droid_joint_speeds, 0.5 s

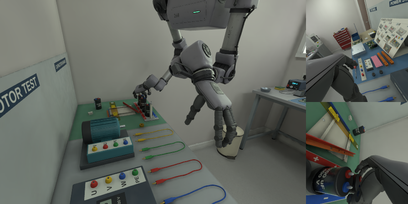R joints -41 2 89 -59 -59 72, 87 -407 78, -40 -40 -82, 70 -71 0, 61, tips 15 9 124, 24 85 125, 5 84 125, -11 41 63, -27 39 56. L joints -12 -7 117 -42 -88 81, 356 349 275, 20 -1 -98, -9 -100 -1, 96, tips 15 12 123, 26 -105 124, 5 -106 125, -16 -106 122, -40 -102 103. Torso joints 752. Base. Camera 671 532 499, -56 -74 -39, -80 60 2

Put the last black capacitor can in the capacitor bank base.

[-0.02, -0.01, 0.07, 0.01, -0.02, -0.05, 0.37, 0.000, 0.000, 0.000, 0.000, 0.000, 0.000, 0.000, 0.000, 0.000, 0.000, 0.000, 0.002, 0.000, 0.000, 0.002, 0.00, 0.00, 0.00, 0.00, 0.00, 0.00, 0.00, 0.000, 0.000, 0.000, 0.000, 0.000, 0.000, 0.000, 0.000, 0.000, 0.000, 0.000, 0.000, 0.000, 0.000, 0.000, 0.000, 0.000, 0.000, 0.000]
